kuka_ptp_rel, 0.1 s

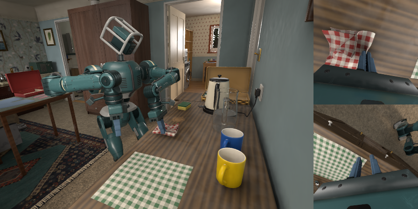R joints 99 51 -91 83 -85 96 -36, 522 -317 108, 1 0 -100, -93 37 -1, 25. L joints 92 -7 -98 64 79 -85 95, 529 -77 22, 26 11 -96, 39 -92 0, 2. Torso joints 321. Base. Camera 1073 -568 413, -73 61 -32, 65 76 -4

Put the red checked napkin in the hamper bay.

R: PTP_REL {A1 0.01, A2 0.03, A3 0.01, A4 0.06, A5 0.00, A6 0.00, A7 0.03}
L: PTP_REL {A1 0.55, A2 0.10, A3 0.47, A4 0.17, A5 0.29, A6 -0.58, A7 -0.11}
L: GRIP(0.1)
